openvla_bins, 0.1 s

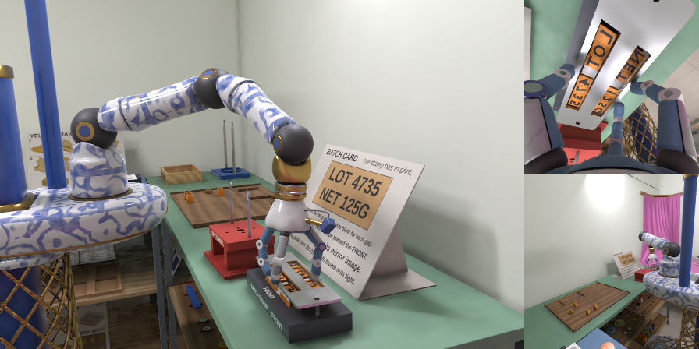R 45 191 867, -5 99 16, -95 0 -31, 73, tips 0 -64 146, 22 28 144, -22 28 144. Base. Camera 422, -3 -98 -18

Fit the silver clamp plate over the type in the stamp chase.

128 130 128 128 128 128 105 128 128 128 128 128 128 128 128 128 128 128 128
